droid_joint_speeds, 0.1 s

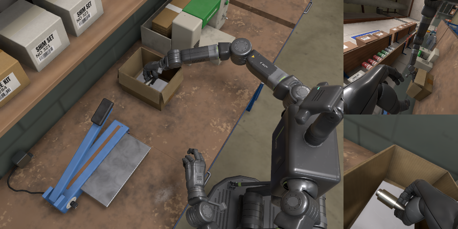R joints 92 44 -106 58 80 -39 50, 690 -366 58, 13 22 -97, 93 -36 5, 14, tips 13 29 124, 17 59 125, 3 57 125, -13 56 119, -28 55 109. L joints 47 67 -41 124 134 -30 -77, 406 107 235, 48 -64 -59, 13 72 -68, 44, tips 15 -17 124, 23 -76 126, 6 -76 125, -10 -40 66, -21 -39 60. Torso joints 320. Camera 399 576 1294, 9 -52 -85, -98 -20 2

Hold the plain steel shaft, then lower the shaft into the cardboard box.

[-0.07, -0.09, -0.12, -0.06, -0.13, 0.08, 0.22, 1.00, 0.000, 0.000, 0.000, 0.000, 0.000, 0.000, 0.000, 0.000, 0.000, 0.000, 0.000, 0.000, 0.000, 0.000, 0.000, 0.00, 0.00, 0.00, 0.00, 0.00, 0.00, 0.00, 0.53, 0.000, 0.000, 0.000, 0.000, 0.000, 0.000, 0.000, 0.000, 0.000, 0.000, 0.000, 0.000, 0.000, 0.000, 0.000, 0.000]
